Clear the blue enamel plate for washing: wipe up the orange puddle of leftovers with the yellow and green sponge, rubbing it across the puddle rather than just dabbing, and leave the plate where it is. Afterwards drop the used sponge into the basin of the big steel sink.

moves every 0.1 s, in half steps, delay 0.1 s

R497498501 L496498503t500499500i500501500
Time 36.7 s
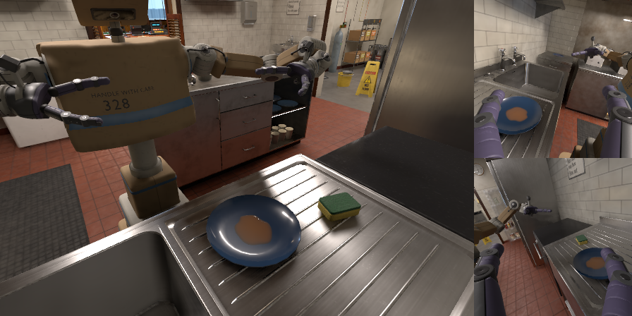C531 R426534377596507529525530408126t500426646i500574647e303538360 L528537428434507425426476563126t500575646i500426647e532545519

L501504498501498498500t500497501i500505502
L508514490505492496500t500487504i500520505
L518528480510486494500t500496501i500506502
L525544470514478492500t500487503i500520504
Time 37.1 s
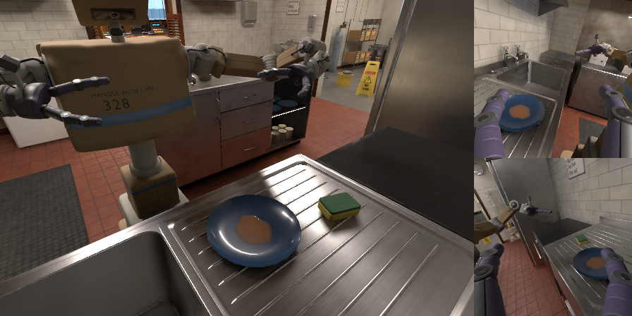C531 R426534377596507529525530408126t500426646i500574647e303538360 L530539427437510423423476560114t500567648i500436650e532545519

L534556464517474489500t500504498i500492497
L538560459518470487500t500495501i500508501
L539560458520470488500t500506497i500489496
L539560458520470488500t500504498i500492497
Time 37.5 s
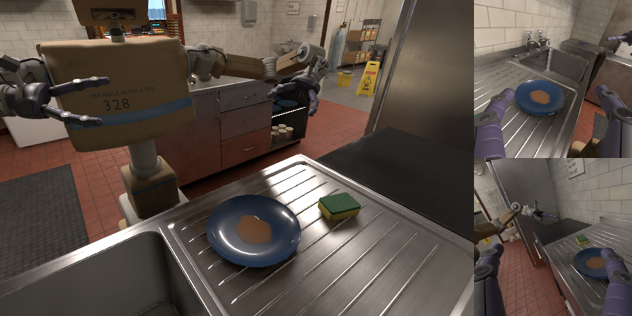C531 R426534377596507529525530408126t500426646i500574647e303538360 L538552419453524415412476542107t500564649i500440650e532547518

L539560458518470487500
L539562458518468487500
L539562458518468487500
L539560458520470488500
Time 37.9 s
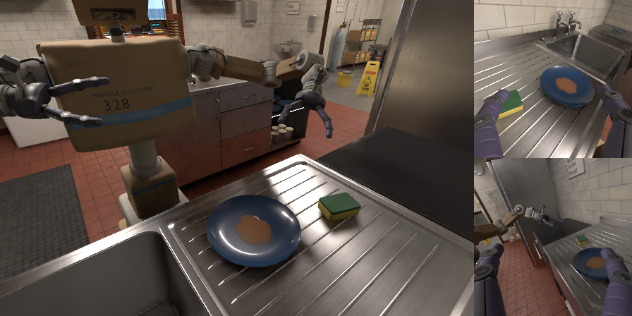C531 R426534377596507529525530408126t500426646i500574647e303537360 L547565409474539411404479519121t500569646i500432647e532550515

L539562458521470486500
L538564455521468486500
L538562455519468485500
L540562456519468485500
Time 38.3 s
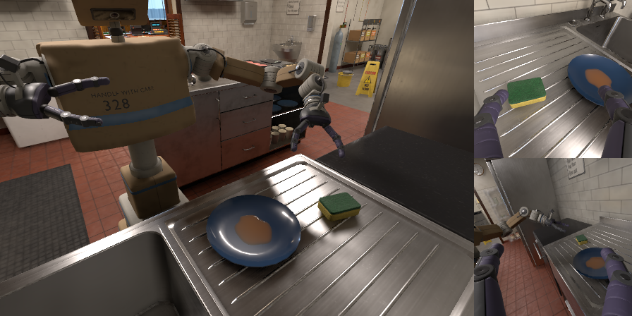C531 R426534377596507529525530408126t500426646i500574647e303537360 L556579400496552415401486496121t500569646i500431647e533554507

L539560458518470487500
L535556460517472489500
L528546465515476490500
L521534475511482492500
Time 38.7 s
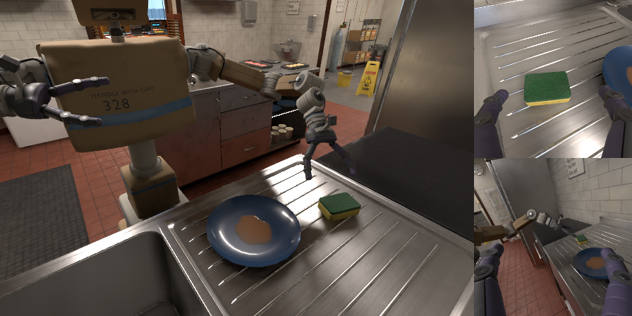C531 R426534377596507529525530408126t500426646i500574647e303537360 L564592392517562423403496476121t500569646i500431647e532558496

L511516488507490495500
L504506497
L499498502501498498500
hold
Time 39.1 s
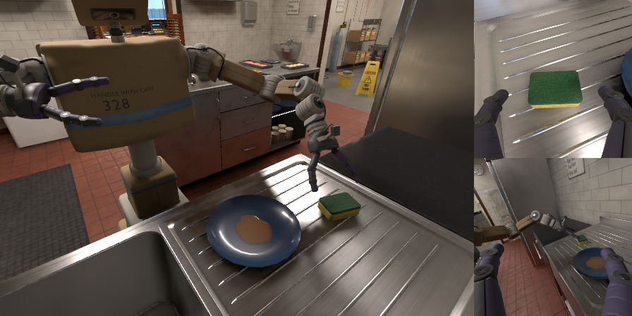C531 R426534377596507529525530408126t500426646i500574647e302537360 L567596389523565427405500470121t500569646i500431647e531559491

L499496502
Lt500499500
L499506497t500495500i500509500
L501518489
L502534480t500496500i500503500
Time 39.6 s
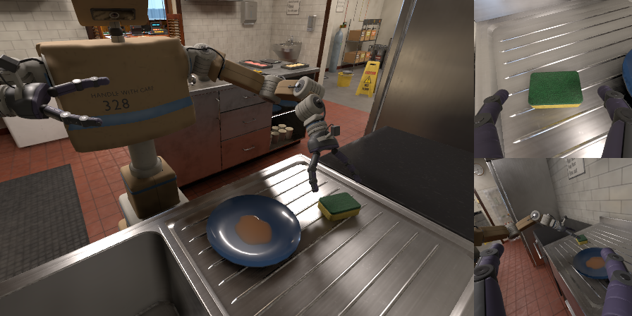C531 R426534377596507529525530408126t500426646i500574647e302537360 L567596389523565428405500469118t500568646i500433647e531559490

L504548472i500502499
L504548472t500498499
L504538477t500498500
L500522487t500499500i500502500
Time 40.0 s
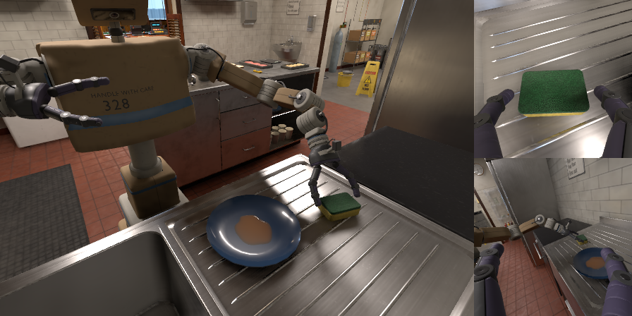C531 R426534377596507529525530408126t500426646i500574647e303537360 L568604384523565428405500470108t500563646i500439647e529562485

Lt500495501i500508501
Lt500501500i500501500
Lt500500499i500501500
Lt500490500i500511500
